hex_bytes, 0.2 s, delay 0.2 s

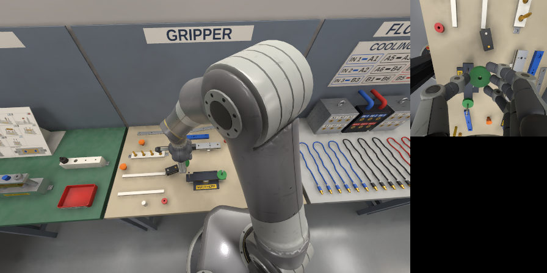R -103 708 371, -1 100 4, -7 -4 100, 42, tips 0 -30 175, 30 23 177, 0 35 179, -30 23 177. Base. Camera 1726, 0 80 59, 100 0 0

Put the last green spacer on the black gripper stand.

7D37B1878800800800D1B800800800800800800800800800800800800800800800
